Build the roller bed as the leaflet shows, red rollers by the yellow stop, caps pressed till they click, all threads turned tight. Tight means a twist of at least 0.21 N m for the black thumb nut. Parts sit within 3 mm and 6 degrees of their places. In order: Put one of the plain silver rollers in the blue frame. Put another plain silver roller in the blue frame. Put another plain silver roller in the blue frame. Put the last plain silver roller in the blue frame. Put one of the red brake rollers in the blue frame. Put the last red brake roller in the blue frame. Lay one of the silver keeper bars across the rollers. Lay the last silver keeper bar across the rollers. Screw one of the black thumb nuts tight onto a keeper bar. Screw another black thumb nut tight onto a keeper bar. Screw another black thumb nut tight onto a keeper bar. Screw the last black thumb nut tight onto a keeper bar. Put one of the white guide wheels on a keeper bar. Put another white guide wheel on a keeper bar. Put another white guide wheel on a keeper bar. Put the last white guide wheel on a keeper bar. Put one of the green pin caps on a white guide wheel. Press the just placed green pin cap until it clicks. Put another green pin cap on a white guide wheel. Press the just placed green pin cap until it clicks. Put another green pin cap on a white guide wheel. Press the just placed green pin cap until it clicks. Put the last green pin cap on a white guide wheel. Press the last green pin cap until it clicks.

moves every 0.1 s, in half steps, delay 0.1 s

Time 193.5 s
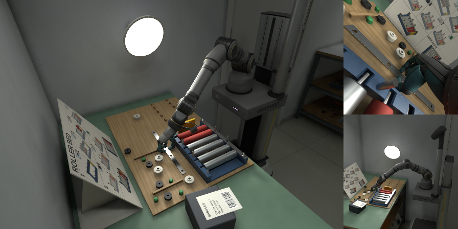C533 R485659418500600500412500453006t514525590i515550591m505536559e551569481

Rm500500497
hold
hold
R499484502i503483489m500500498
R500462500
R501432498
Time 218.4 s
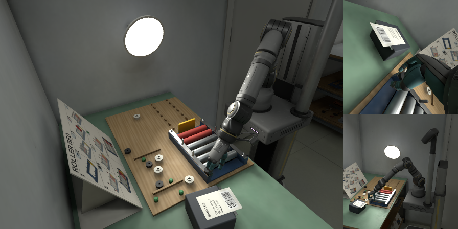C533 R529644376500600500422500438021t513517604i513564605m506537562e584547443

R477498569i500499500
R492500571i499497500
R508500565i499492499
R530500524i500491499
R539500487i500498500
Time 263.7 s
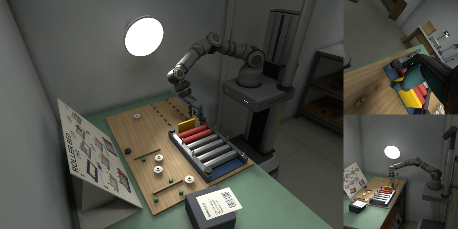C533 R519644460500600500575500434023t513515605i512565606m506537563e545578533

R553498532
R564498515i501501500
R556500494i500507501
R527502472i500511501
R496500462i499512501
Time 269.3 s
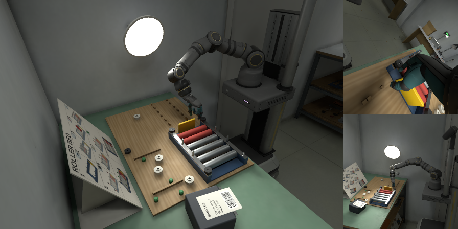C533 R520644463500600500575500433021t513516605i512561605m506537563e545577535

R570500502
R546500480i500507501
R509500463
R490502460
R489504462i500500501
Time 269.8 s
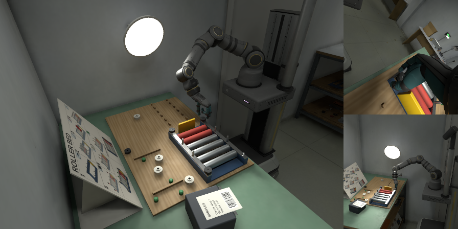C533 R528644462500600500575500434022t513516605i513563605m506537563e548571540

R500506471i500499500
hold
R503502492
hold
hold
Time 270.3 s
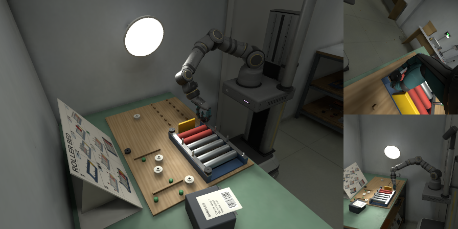C533 R528645457500600500575500434021t513516605i513562605m506537563e547574535

Rt500503500i500498500
Rt500505500i500495500
R499500502t500505500
Rt500505500i500495500
Rt500499500i500495500
R500498500500504500500i500495500
R500498500500520500500t501510498i501492498m500500499
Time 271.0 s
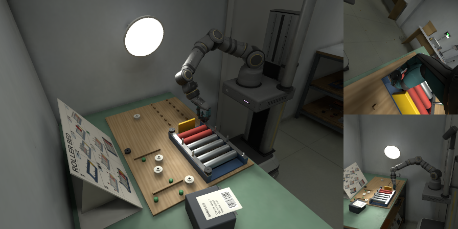C533 R528645457500600500575500434015t513520605i513557606m506537563e547574535

R499500502500540500500t502521494i503483494m500500497
R499500502500556500500t503529490i504475489
R501498503500562500500i504475489m500500497
R501498503500564500500t505529488i503473487m500500497
R501498503500566500500t508529488
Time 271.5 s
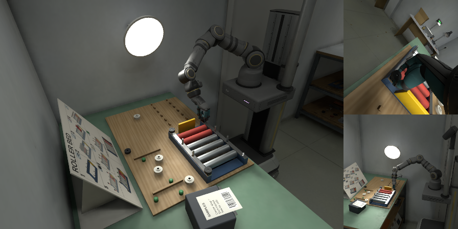C533 R528645457500600500556500417011t509522604i514554605m506537559e549569539

R499498502498568499500t510528489m500500497
R501498503498568499500t513528489
R502498501499566502500
R501498503500564500500t515528489m500500498
R500498500499546502500
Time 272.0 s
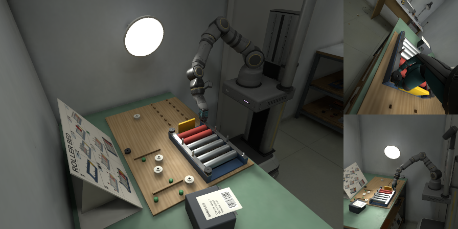C533 R528645457501600500519500402009t505523603i516553605m506537556e555559542

Rt516529488m500500498
hold
R499498502500504500500
Rt517529488m500501499
hold
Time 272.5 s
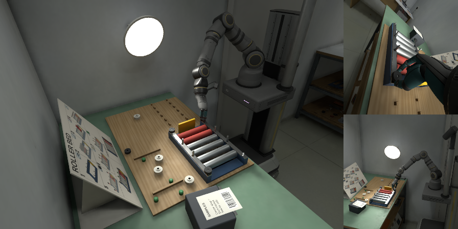C533 R528645457500600500495500400009t506523603i516553605m506537553e559555540

Rt518529487
R500498500
hold
hold
R502498501500524500500t517530487i502475488
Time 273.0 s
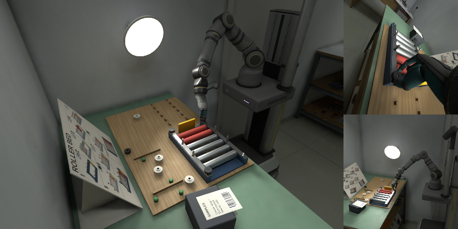C533 R528645458500600500494500400010t509523604i516553605m506538553e559555540

R502500501500546500500
R502500501502566501500
R500498500500570500500i504477490
R500496500500554500500
hold
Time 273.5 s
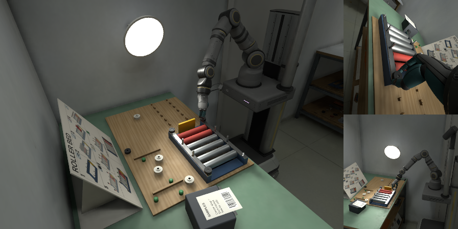C533 R528645458500600501468501405012t513522604i513554605m506538553e567549534

R501498498i502474487
hold
hold
Rt514531486i503477490
hold
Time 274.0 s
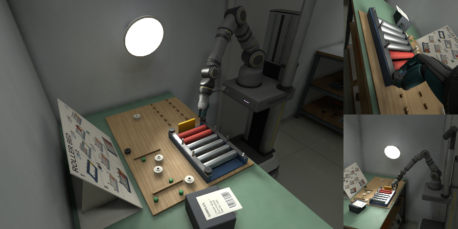C533 R528645457500600500456500410012t512521604i513554604m506538553e571547531

hold
Ri502475488
hold
R503500499500514500500
R502500501500534500500i503476489
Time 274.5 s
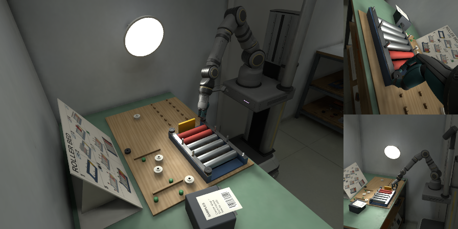C533 R528645458500600500456500410012t514521604i514554605m506538553e571547531

R502500501500552500500
R500500500500562500500
R500498500500560500500
R497496501499544502500
hold
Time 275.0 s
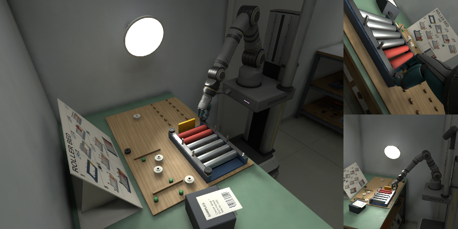C533 R529645457501600500430501429004t522529603i513553604m506538553e583544520

Rt492515494i505475488
Rt490502501
Rt492499503
Rt494499502i504478489
hold
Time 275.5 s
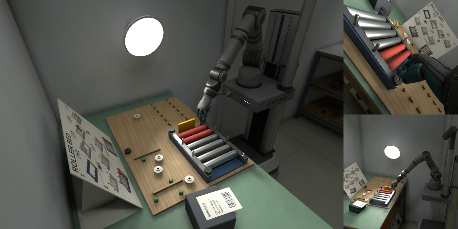C533 R528645456500600499425499434000t522550594i514547603m506538553e588545515

Rt494501501i504477488
R501498503500500500500t494501500i504476487
Ri504476487
Rt494502499i504476487
Rt494502498i504478488
Rt495502498
Rt494497501i502484493m500501498
R501498503500500500500t494490504i501491497
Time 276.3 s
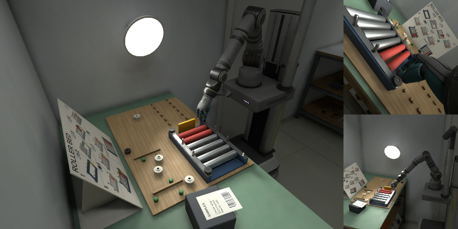C533 R527645455500600499425499434000t522550594i514545603m506538553e588545514

Rt492484507i498499501
Rt491482507i496503502
Rm500499503
Rm500499504
Rt494488505i499499500m500499505
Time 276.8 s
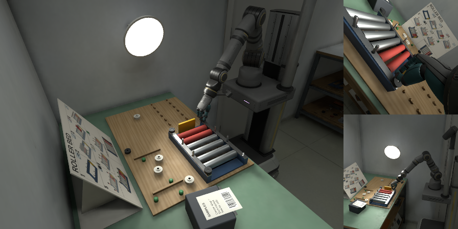C533 R527645455499600499425499434000t520542597i513549606m506538551e588545514

Rt495489505
hold
R502500511t494487505i499501500m500500502
R503500514t494481505i498510501m500499504
Rt494475505i498514500m499500505
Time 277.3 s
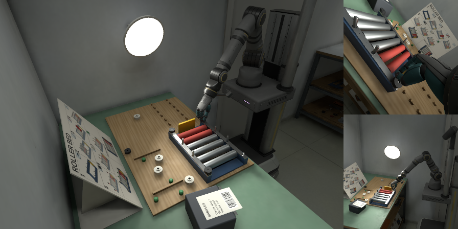C533 R527645454499600499425499434000t519542598i513550607m506537557e588545514

Rt494474506i499514500m499500504
Rt492467507
Rt490463507i500504500m500500501
Rt488459506
Rt487455504
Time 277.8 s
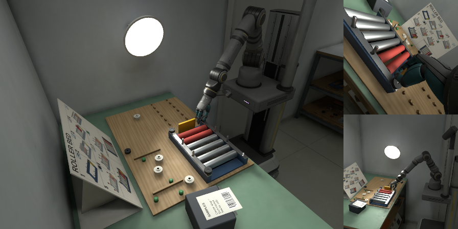C533 R527645454499600498424498435000t520538598i512564607m505537562e588545514

R508500524t486452503
R512502534504498498500t485450501
R512502536t484449499
Rt482451498
R509508527t482455496
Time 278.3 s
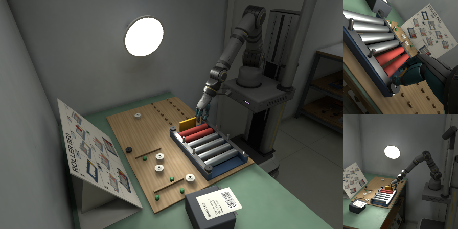C533 R527644455499600498425498434010t519528603i512565607m505537562e588544515

Rt482459496
Rt482463495
Rt482465495
R506510520505494496500t482468496
R506510520505478496500t483471496
R506510520504460498500t483473497
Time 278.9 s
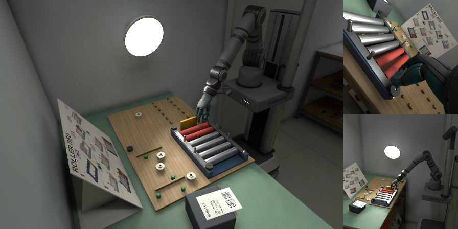C533 R527644456499600498425498434013t516525604i512565607m505537562e588544516

R504508519503448499500t483475497
R501508520503434499500t483476498e413516579
R498506518503418499500t482476499
R496502517500402500500t481476500
R492500516497392501500
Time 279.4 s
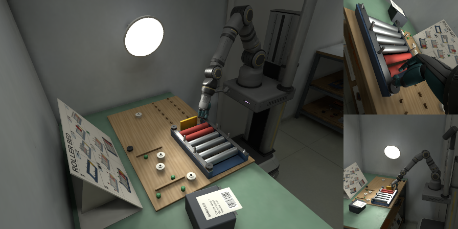C533 R529645456500600501446501416008t518530599i512565607m505537562e575546527

R487500516496388500500t481474502
R485500516496388500500
R491506513497402498500
R498502503498434499500t504495502
R499500502t511505504
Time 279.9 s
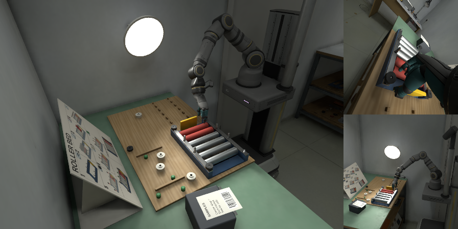C533 R528645458500600501515501401028t500511600i512565607m505537562e557558539

Rt512507504
Rt508506502
hold
Rt502502500
hold
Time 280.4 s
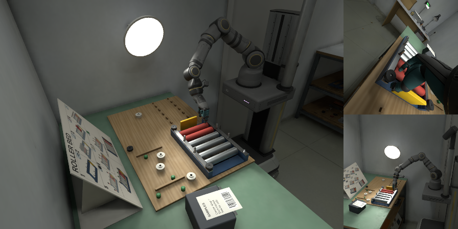C533 R528645458500600500536500407024t512514604i512565607m505537562e554561539

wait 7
R500490500
R502480501
R502468501
R501462503
R499470502
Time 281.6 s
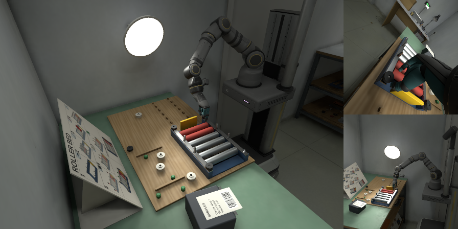C533 R528642458500600500536500407023t512515604i512565607m505537562e555559539

hold
hold
hold
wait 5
R506504509
R511508519
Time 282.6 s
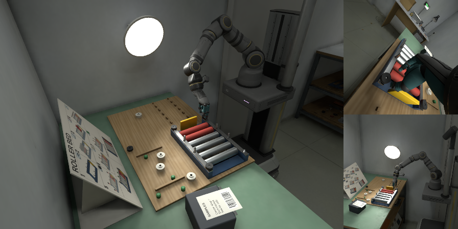C533 R528639458500600500536500407023t512515604i512565607m505537562e557558539

R515514524
R512520522
R507526514
R505530508
R501524503
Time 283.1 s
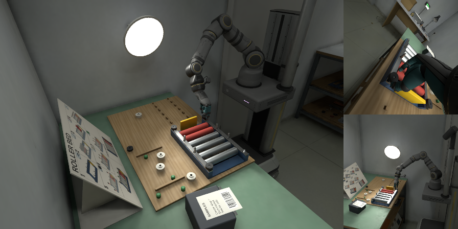C533 R531642462500600500536500407023t512515604i512565607m505537562e557557542

hold
hold
hold
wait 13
Rt500503500i500485499
Rt500504500
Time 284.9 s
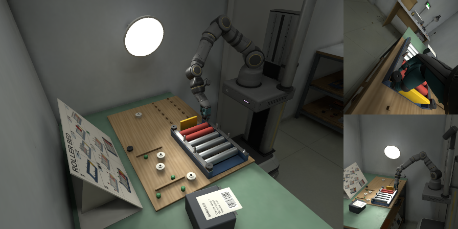C533 R531645462500600500536500407023t512515604i512565607m505537562e556559542

Rt500504500i501485499
Rt500504500i500494499
Rt500504500i500495499
R499500502500502500500t501505499i502486497
R499500502500518500500t501516496i504474491m500500498
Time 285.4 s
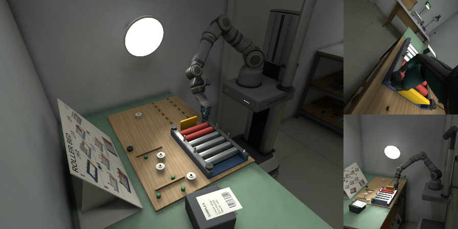C533 R531645462500600500536500407014t513519605i512554607m505537562e556559541

R499500502500536500500t503526491i507464483m500500497
R500500504500552500500t503530489i506463480
R500500504500558500500i505464480m500500497
R497500505500560500500t506530488
R497500505500560500500t509530489m500500497
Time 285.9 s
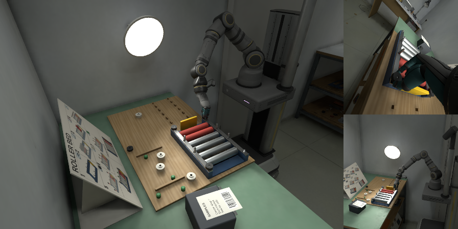C533 R531645462500600500510500401012t507520604i514551607m505537558e560555542

R497500505500562500500t512529489
R494500506500560500500
R494498506499544502500t516529489i506466481m500500498
Rt519530489m500500498
R493498507501512503500
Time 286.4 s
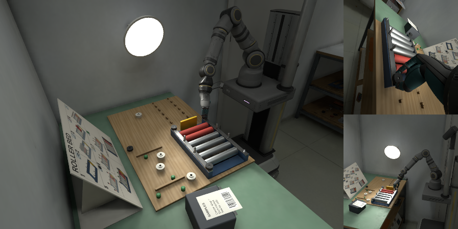C533 R531645461501600499475500403010t501521603i515549607m505537555e567548539

Rt522530489m500501498
R495498508502506501500
Rt524530488
hold
Rt525531488i506467482
hold
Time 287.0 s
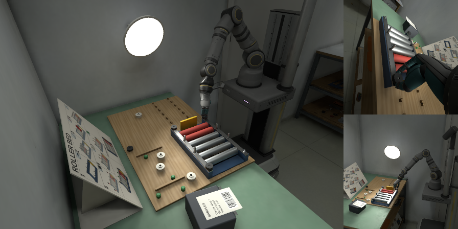C533 R531645461500600499473500404011t501521603i515550607m505538553e568548538

hold
R499498502500500500500
hold
hold
hold
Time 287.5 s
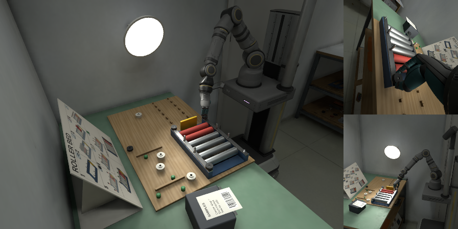C533 R531645461500600499474499404011t502520603i515550607m505538553e568548538

R499498502500500500500
hold
hold
Ri506468483
R499500502500500500500
hold
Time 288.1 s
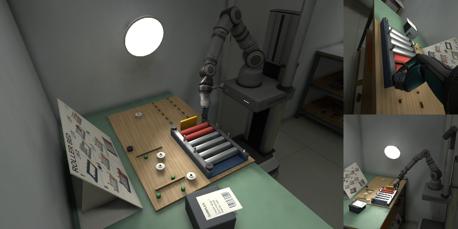C533 R531645461501600499475499403012t502520603i514549607m505538553e567548539

hold
hold
R497498505502508501500t518528491i504472486
R495498508502512501500t509510499i501489497
R495498508502512501500t500499500i500501500
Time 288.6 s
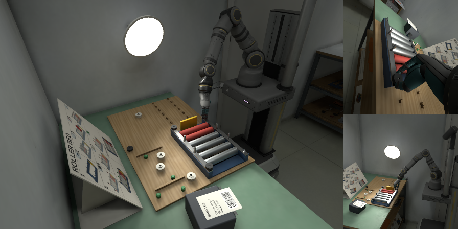C533 R531645461501600499476499403012t502520603i515550607m505538553e567549539

Rt500498500
Rt501497500i499500499
R498500503t500497500i499499499
Rt501495500i499502499m500500501
R499498502t506493501i499510498m500499504
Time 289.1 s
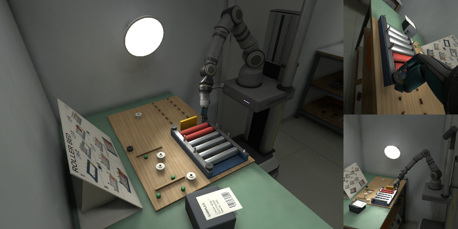C533 R531645462500600500471500404016t502517603i514555607m505538553e568548538

R499482502t508494501i499513497
R500464500t508498501i499509498m500499506
R500442500t505502501i499502500m500499506
R500430500t503504501m500500505
R499432502t502503500i500498501
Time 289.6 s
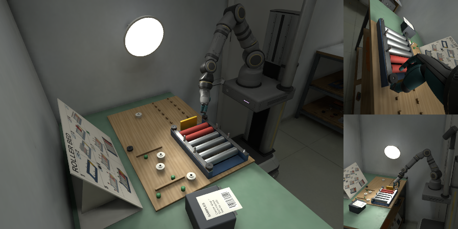C533 R531639462500600500471500404026t511512605i513566605m505536560e571546538

R499444502
R500464500
hold
hold
hold
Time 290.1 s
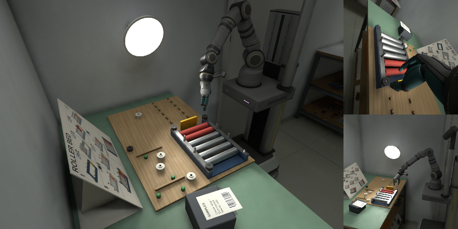C533 R531631462500600500471500404023t512515604i513564606m505537562e578542539

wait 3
R499500502
hold
hold
B504500500
B515502500
R496500500 B530505500
B545507500
B555509501
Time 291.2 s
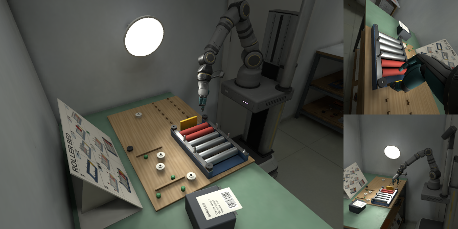C533 R526630459500600499471499404023t512515604i513564606m505537562e573542535

B559509501
B557509501
B550507500
B538506500
B522503500
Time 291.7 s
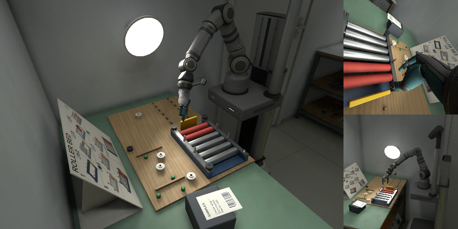C533 R506630443500600500471500404023t512515604i513564606m505537562e551542518

hold
hold
hold
hold
hold
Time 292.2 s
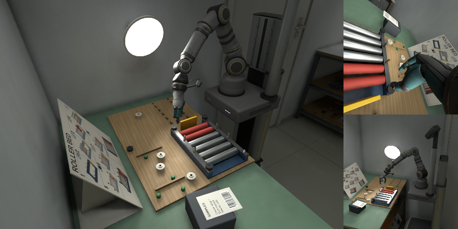C533 R499630438500600500471500404023t512515604i513564606m505537562e547542515

hold
R486488496500502500500t500499500
R470482490500506500500
R439494480500514500500
R411514471500520500500
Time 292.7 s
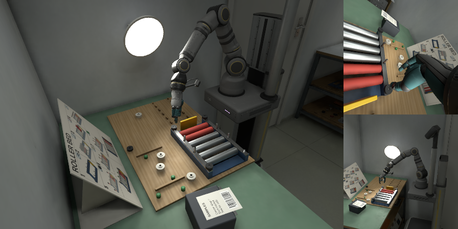C533 R497629437500600500470500405024t512514604i513564606m505537562e547542514

R388534463500524500500
R378544460500526500500
R377546458499528502500
R377548458501528503500
R376546460501528503500
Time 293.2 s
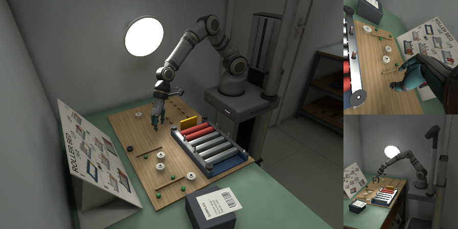C533 R475635430501600500454500411024t512514604i513564606m505537562e534551506

R374548459501528503500
R378548460499530502500
R385548461499530502500
R408546469499526502500
R431542477
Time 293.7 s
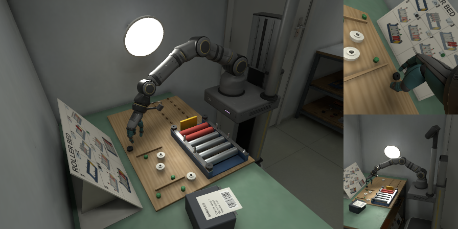C533 R451645422501600500438501422024t512514604i513564606m505537562e524570492

R461528487
R480516494
hold
hold
hold
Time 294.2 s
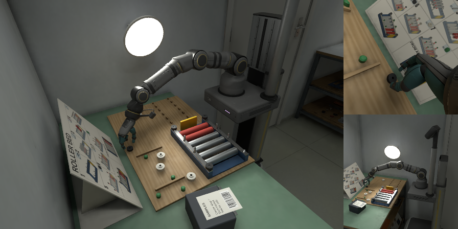C533 R445650420501600500434500425024t512514604i513564606m505537562e520583486

hold
R499510502
R501522503502502501500t500503500i500496500
R501534503t500505500i500494500
R502534501i500494500
R502526501t500504500i500494500
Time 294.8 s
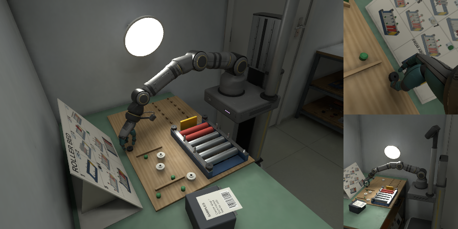C533 R445653420500600500433500425019t512517604i513560606m505537562e520584486

Rt500504500i500494500
Rt500504500i500493500
Rt500501500i500496499
Rt501506499i501492498m500500499
Rt501511497i502488496m500500497
R502486501t501514496i502486495
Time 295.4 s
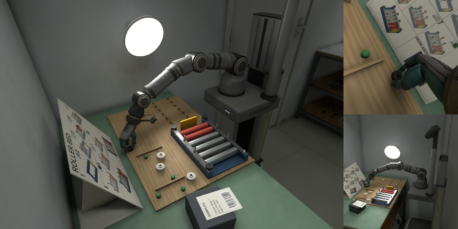C533 R445655420500600501433500425014t512519605i512555606m505537562e520585486

R504464500498498499500m500500497
R518444498497490501500t501515497i502486496m500500497
R538438496499478502500
R560448491500466500500m500500497
R579460489500458500500
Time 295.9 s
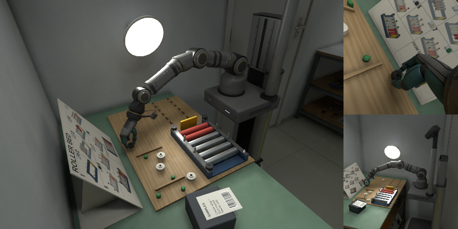C533 R447649420500600500437500423012t512521604i513554605m505537557e521580488

R591472488501452498500
R597478486500450500500m500500498
R599480487501448498500
R599480487499448497500
R599480487499448497500t501514496m500501498
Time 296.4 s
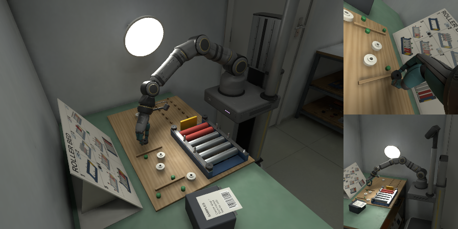C533 R464643417499600500464500407012t512521605i513554606m505537554e523569494

R600480486498448499500
R600482486500450500500
R599482487500450500500
R599482487501450498500
R597482486501448498500
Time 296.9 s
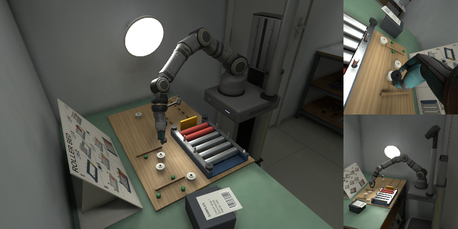C533 R484640414499600500498500400013t512521604i512555606m505538552e525563499

R597482486501448498500
R597482486501450498500
R599482487498450499500
R599482487498450499500
R599482487499450497500
